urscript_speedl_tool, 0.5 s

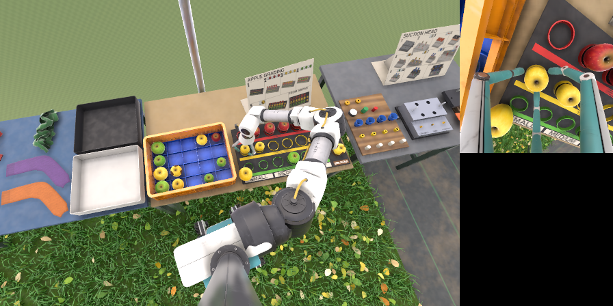R 84 1209 488, 0 100 0, 98 0 18, 61, tips 0 -37 199, 32 18 199, -32 19 199. Base. Camera 1252, 0 93 36, 100 0 0

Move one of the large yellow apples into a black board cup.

speedl(in_tool([-0.038, -0.009, -0.082, -0.05, -0.03, 0.26]), a=5)
rq_move(127)
set_thumb([0.000, -0.026, 0.000])
set_index([0.024, 0.014, 0.000])
set_middle([-0.024, 0.012, 0.000])
set_base([0.000, 0.000, 0.000])
